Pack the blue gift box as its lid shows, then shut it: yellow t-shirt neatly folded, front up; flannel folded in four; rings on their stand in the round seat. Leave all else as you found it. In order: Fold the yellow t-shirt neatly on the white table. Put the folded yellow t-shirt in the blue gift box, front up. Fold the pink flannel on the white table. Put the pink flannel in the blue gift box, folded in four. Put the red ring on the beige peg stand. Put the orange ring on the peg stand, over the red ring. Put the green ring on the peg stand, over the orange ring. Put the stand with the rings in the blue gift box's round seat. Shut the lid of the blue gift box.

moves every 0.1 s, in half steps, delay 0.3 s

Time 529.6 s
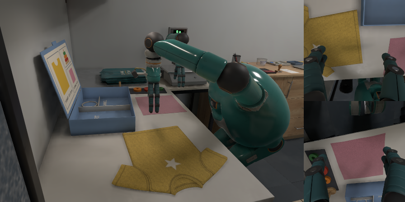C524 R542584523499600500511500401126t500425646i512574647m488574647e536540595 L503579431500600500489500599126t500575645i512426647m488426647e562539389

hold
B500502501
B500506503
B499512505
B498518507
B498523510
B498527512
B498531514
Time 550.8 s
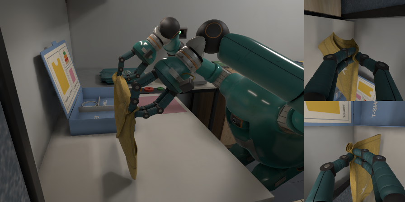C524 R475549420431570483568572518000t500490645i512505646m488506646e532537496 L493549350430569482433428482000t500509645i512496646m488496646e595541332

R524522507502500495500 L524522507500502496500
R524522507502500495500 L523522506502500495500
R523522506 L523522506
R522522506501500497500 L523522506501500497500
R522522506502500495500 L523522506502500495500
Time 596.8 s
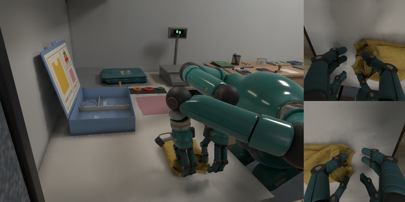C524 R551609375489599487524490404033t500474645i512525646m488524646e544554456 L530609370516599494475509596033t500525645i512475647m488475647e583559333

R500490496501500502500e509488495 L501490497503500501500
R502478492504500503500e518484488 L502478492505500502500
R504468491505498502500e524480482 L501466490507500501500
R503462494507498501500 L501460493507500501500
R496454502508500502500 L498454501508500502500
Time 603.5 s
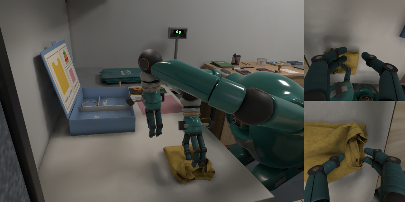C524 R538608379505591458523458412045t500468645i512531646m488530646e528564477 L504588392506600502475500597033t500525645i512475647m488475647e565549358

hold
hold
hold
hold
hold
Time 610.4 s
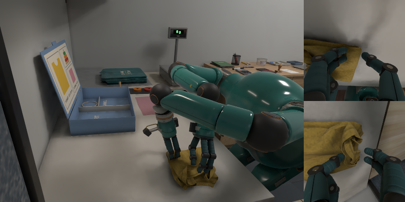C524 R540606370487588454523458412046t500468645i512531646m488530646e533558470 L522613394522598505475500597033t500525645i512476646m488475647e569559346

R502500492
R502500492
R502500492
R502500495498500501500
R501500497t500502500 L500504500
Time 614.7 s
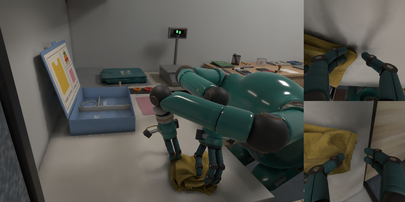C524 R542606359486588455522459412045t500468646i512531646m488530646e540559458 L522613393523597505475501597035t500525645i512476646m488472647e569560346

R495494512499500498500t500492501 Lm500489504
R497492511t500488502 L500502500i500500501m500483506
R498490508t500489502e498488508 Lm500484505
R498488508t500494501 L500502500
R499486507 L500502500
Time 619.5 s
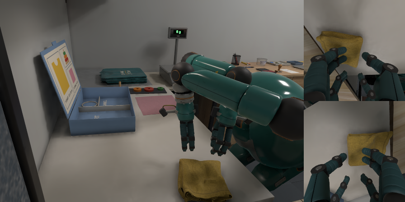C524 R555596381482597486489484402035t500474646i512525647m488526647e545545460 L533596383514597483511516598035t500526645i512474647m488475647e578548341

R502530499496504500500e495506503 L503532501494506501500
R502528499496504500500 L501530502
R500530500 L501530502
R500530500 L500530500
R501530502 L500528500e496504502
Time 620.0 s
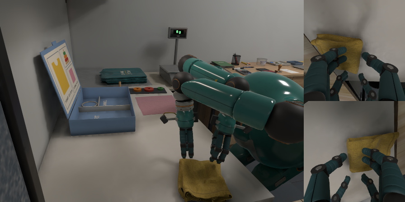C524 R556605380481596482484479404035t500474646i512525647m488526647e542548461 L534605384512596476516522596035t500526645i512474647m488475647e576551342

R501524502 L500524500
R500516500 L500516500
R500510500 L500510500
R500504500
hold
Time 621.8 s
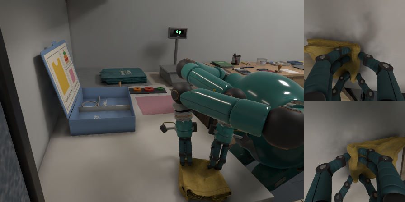C524 R556613380481596481484478404017t500483646i512517648m488517647e541552461 L534613384512596476516522596017t500517645i512483647m488484647e576553341

Rt500507499m500492499 Lt500494499i500507499m500506499
Rt500507499i500492499m500492499 Lt500493499i500508499m500507499
Rt500504498i500496498m500496498 Lt500498499i500508499m500508499
Rt500517492i500485494m500486494 Li500503499
Rt500528484i500476488m500476488 Lt500488495i500510495m500509496
Rt500534479i500471485m500472485 Lt500475488i500519491m500517491
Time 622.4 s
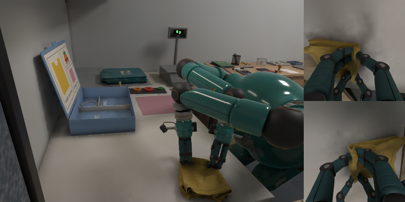C524 R556613380480596481484477404007t500488647i512511648m488512648e541552461 L534613384512596476516522596007t500513647i512489649m488489648e576553341

Lt500466480i500527486m500525486
Lt500467479i500528485m500527485
Rt500532479
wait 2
L500500500
R500502500
L500498500
R500500500
R500498500 L500498500
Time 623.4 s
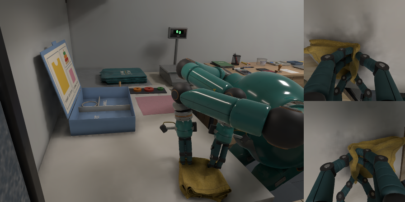C524 R556613380480596481484477404003t500490646i512510647m488510647e541552461 L534613384512596476516522596003t500510646i512490647m488490648e576553341

L500498500
R500498500 L498496501
hold
L500498500
R500500500
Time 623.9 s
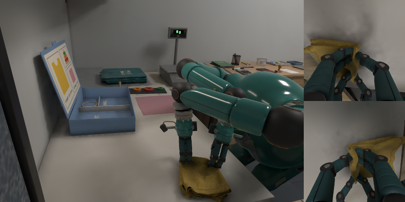C524 R556612380481596481484478404003t500490646i512510647m488510647e541551461 L534612384512596476516522596003t500510646i512490647m488490648e576553341

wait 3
R500494504 L499494503
R499488507502498499500 L498488505
R499480512504496498500i500473485 L499480510502498499500
R499474514504496500500 L498474513504496500500
R497472515504496500500 L498472513504496500500
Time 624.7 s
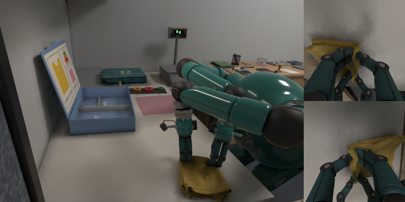C524 R556611381481596481484478404002t500490646i512509647m488510647e541551461 L534610385512596476516522596003t500510646i512490647m488490648e576552342

R497470515504496500500 L499472514504496500500
R498472517504496500500 L497472515504496500500
R498474517504498500500 L499472514506496499500
R498474517506498499500 L499474514
R498472517505496497500e500480513 L499474514504496498500
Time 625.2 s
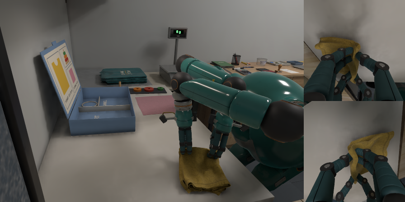C524 R556604385482597484487482402002t500490646i512509647m488510647e540548463 L534604388513597480513519597003t500510646i512490647m488490648e575550343

R497472520504496498500 L497474515504496498500
R497474520504494500500 L496474514504496500500
R496476518504494500500 L496476514504494500500
R496476518504494500500 L494474515504492500500
R494476519504492500500 L493476517504492500500
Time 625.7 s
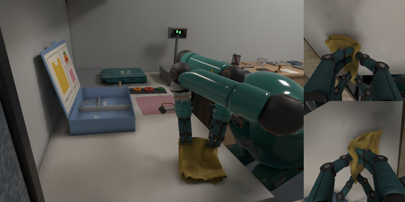C524 R555597390484598487490486401002t500490646i512509647m488510647e540543467 L533597392514598484510515598003t500510646i512490647m488490648e574547345

R494476522505492502500 L493476517504492500500
R494476522504494500500 L492476515504494500500
R493476520504494500500 L492476515504494500500
R491476521504492500500 L492476515504492500500
R491476521504492500500 L491476516504492500500
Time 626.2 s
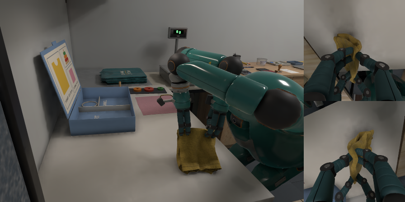C524 R554590396484598491497490401002t500490646i512509647m488510647e539541470 L532590397515598489503510599003t500510646i512491647m488490647e573545348

R491478521504492500500 L491478516504492500500e499484514
R491478521506492499500 L491480516504492500500
R489478522505492502500 L491478514505492502500
R489478522505492502500 L491478512505492502500
R491480521505490502500 L491480512505490502500
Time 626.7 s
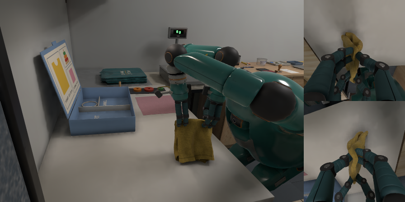C524 R552584402485599493504494400002t500490646i512509647m488510647e538538475 L529584401516599494496506600003t500510646i512491647m488490647e572542352

R489480522505486502500 L491480512505486502500
R489480522507484501500e500490516 L491480512507484501500
R487480523507486501500e500490516 L489480513507484501500
R487482523505486502500e498492517 L488482511505484502500
R486482524505484502500e497494515 L488482511505486502500
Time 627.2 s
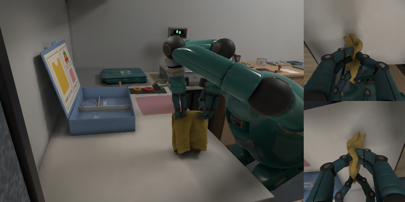C524 R549578408485599497515499401002t500490646i512509647m488510647e537536479 L527578405515599501486501599003t500510646i512491647m488490647e571540355

R485482522507484501500e497496515 L490482510505486502500
R484482520507486501500e499494514 L490484510505486502500
R489486517505488502500 L490488507504488500500
R491490514503492501500 L492490507504490500500
hold
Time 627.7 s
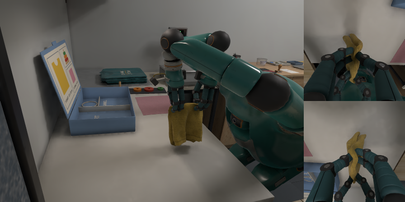C524 R544572415484599501530506405002t500491646i512509647m488510647e537534484 L524572408513599509471495596003t500510646i512491647m488491647e571538357

hold
hold
hold
hold
R496498505503494501500 L498498501501494502500
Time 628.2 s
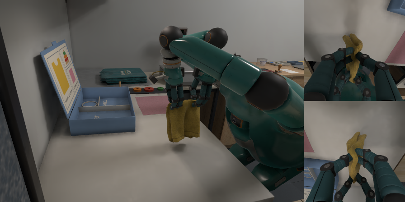C524 R543571416484599501533507406002t500491646i512509647m488510647e537534485 L523571409513599512467493594003t500510646i512491647m488491647e570538358

R492496511504490503500 L496496500504490503500
R488494516505486504500 L492494502506486503500
R486492517506480503500 L491492505506480503500
R483490518507478505500 L491490505506478503500
R484490520507480505500 L491490505507480505500
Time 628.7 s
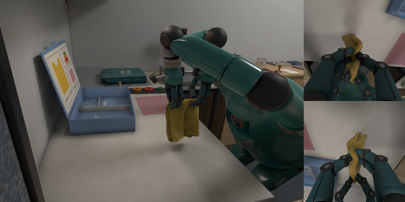C524 R542571418482598502537509408002t500491646i512509647m488510647e536534486 L522571409511598514463491592003t500510646i512491647m488491647e571538357

R485490519507480505500 L491490505507480505500
R484490518507478505500 L492490502507478505500
R482490517507478505500 L492490502507478505500
R482490517509480504500 L492490502507480505500
R483490514507480505500 L493490504507480505500
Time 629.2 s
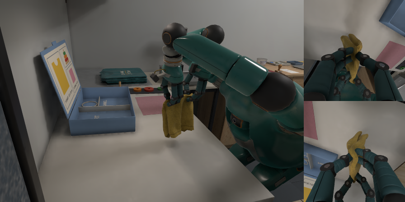C524 R538568423477597505554517417001t500491645i512509647m488510647e535534489 L519568411504598521446484583002t500510646i512491647m488491647e572537355

R483490514506480506500 L495490503507478505500
R483490514507478508500 L495490503507478508500
R483490514507478508500 L494490501507480508500
R484490513507480508500 L494490501507480508500
R483490511507480508500e501492515 L495490503506480506500
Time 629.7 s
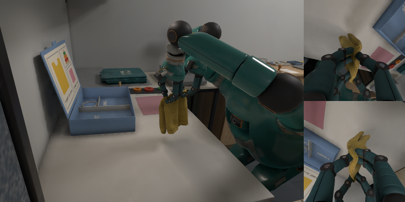C524 R533565427472596506568525431001t500491645i512509647m488509647e535533492 L517565412494596528432476569002t500510646i512491647m488491647e575537352

R481490510507480508500 L495490503506480506500m500525486
R482490512506480506500 L496492500507480508500
R482490510506480506500 L496492500507478508500e509506486
R483490507505480509500 L496490500505478509500
R483490507503478510500 L496490502505480509500
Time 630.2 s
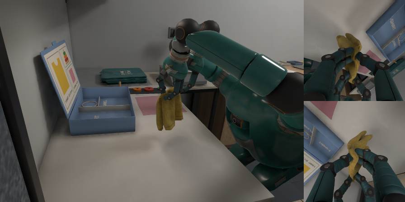C524 R527562431463593505579534448000t500491645i512508647m488509647e534532497 L515562412480593531422466552002t500510646i512492647m488492647e579536348

R482488510503478510500 L498488501504480507500
R482488510505480509500 L498490501502480508500e505502493
R481490508505480509500 L498490501503480510500e502508492
R482492505502480508500 L497490499505480509500e505504493
R482492505502480508500 L496490502505480509500e507496496
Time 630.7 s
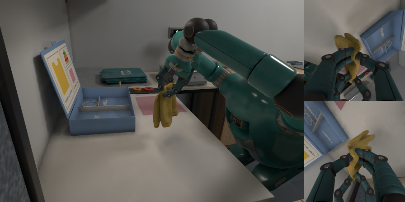C524 R523560433456590501584542464000t500491645i512508647m488509647e534533500 L514560413469590530416459536001t500510646i512492647m488492646e581536346

R482490505503480510500 L497490504503480510500e503500496
R482490505503478510500 L498492501502478508500e496508497
R481490503502478508500 L497492499502478508500
R481492503502478508500 L498492501500480509500
R482492505500480509500 L499490503500480509500i500525486e498496505
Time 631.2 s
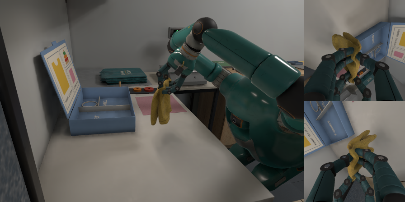C524 R518557434449586495585549482000t500491645i512508647m488509647e533533505 L513557413456586525415451519001t500510646i512492647m488492646e582536345

R484492504499480507500 L499492503499478507500e490502507
R481492503499478507500 L497494504499478507500
R480494502500478509500 L497494504500478509500
R483494502500480509500 L499494503500480509500
R483492502499480507500 L498494501499480507500e491498512
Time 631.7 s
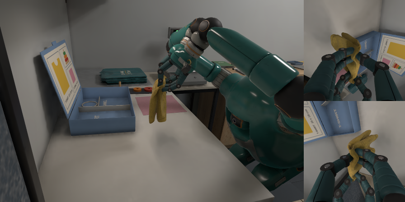C524 R512554435445582484583556501000t500492645i512508647m488509647e532535512 L512555413444582515417444500001t500510646i512492647m488492646e581536346

R485494501499482507500 L498494501499482507500
R488498499498488505500 L499496503500488504500e489504508
R496498500499494503500 L501498502
L500500500500498500500
R500500500
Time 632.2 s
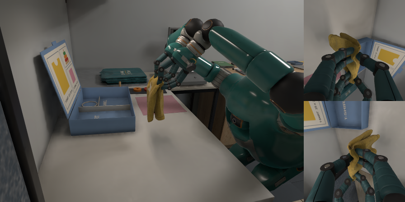C524 R508553435443578475578561513000t500492645i512508647m488509646e531538517 L512553414438578505422439487000t500510645i512493647m488493646e580535348

hold
hold
B500498500
B501494500
B502489500
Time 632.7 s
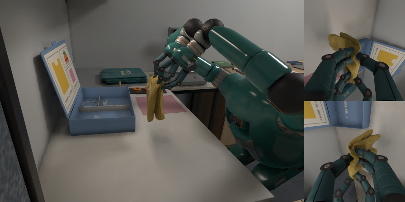C524 R508553435443578474577562514000t500492645i512508647m488509646e531538518 L512553414437578504422438486000t500510645i512493647m488493646e579535349

B503484500
B504480500
B505476500
B506472500
B506469500
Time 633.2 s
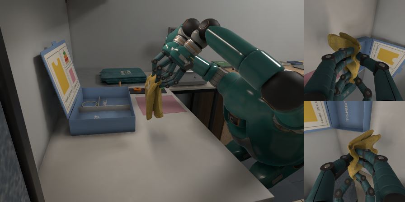C524 R505553440443578474577562514000t500492645i512508647m488509646e529538522 L510553418437578504422438486000t500510645i512493647m488493646e577535353

B506466500
B507464500
B507464500
B507464500
B507463500
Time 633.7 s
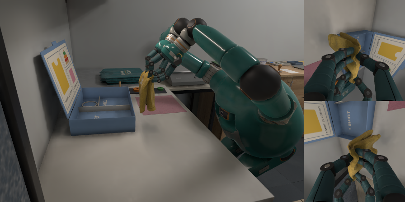C524 R498553455443578474577562514000t500492645i512508647m488509646e522538536 L502553434437578504422438486000t500510645i512493647m488493646e570535367

B507464500
B507466500
B506469500
R501500497 B505472500
B505475500
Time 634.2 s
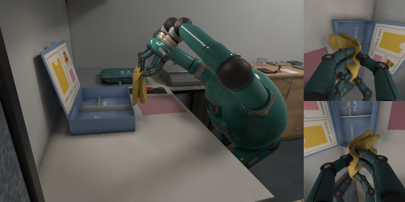C524 R489553476443578474577562514000t500492645i512508647m488509646e512538558 L493553454437578504422438486000t500510645i512493647m488493646e560535389

B504479500
B503484500
B502489500
B501493500
hold
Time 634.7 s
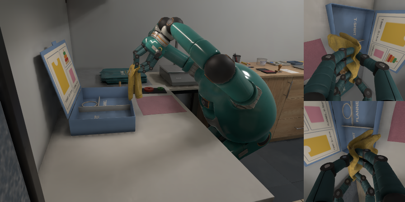C524 R483553487443578474577562514000t500492645i512508647m488509646e507538568 L487553465438578504422438486000t500510645i512493647m488493646e555535399

hold
hold
hold
hold
hold
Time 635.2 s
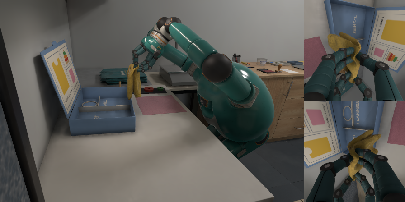C524 R482553489443578474577562514000t500492645i512508647m488509646e506538571 L487553467437578504422438486000t500510645i512493647m488493646e554535402

hold
hold
hold
hold
hold
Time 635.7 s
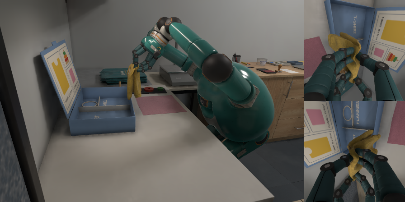C524 R482553489443578474577562514000t500492645i512508647m488509646e506538571 L487553467437578504422438486000t500510645i512493647m488493646e554535402

hold
hold
hold
hold
hold
